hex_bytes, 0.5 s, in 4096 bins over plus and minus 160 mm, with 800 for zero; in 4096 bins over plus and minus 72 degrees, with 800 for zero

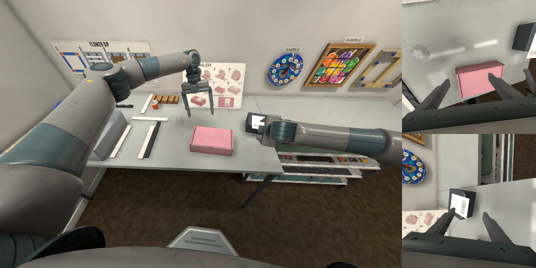R 314 509 481, 17 70 69, -17 71 -68, 84. L -2 466 567, 17 95 -26, 98 -20 -8, 116. Base. Camera 1415, 0 75 67, 100 0 0

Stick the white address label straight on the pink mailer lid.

805684A4B800800800B088097FE7FF8037FD7FFC0F800800800
